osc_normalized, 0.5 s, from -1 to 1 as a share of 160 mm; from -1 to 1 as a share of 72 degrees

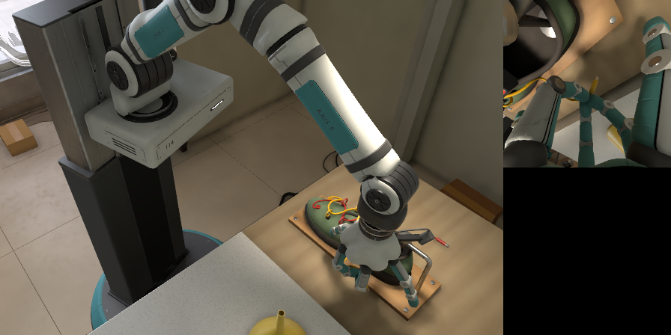R 652 -73 83, -2 0 -100, -33 -95 0, 0, tips 0 -9 136, 101 -33 138, 5 5 136, -6 4 136, -102 -33 138. Base. Camera 730 -590 825, -39 61 -69, 84 54 0

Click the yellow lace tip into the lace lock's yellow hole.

[-0.235, 0.326, 0.395, 0.003, 0.036, -0.026, 1.00, 0.000, 0.000, 0.000, 0.000, 0.000, 0.000, 0.000, 0.000, 0.000, 0.000, 0.000, 0.000, 0.000, 0.000, 0.000, 0.000, 0.000, 0.000]
